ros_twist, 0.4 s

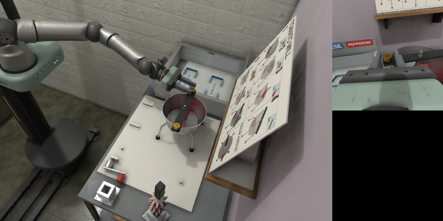R 845 140 188, 99 -10 -7, -10 -100 0, 37. Base. Camera 965 -590 918, -18 60 -78, 93 37 7

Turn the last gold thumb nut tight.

twist: {linear: {x: 0.017, y: 0.005, z: -0.009}, angular: {x: -0.01, y: 0.01, z: 0.02}}
gripper: {position: 0.037}
cmd_vel: {linear: {x: 0.000, y: 0.000}, angular: {z: 0.000}}
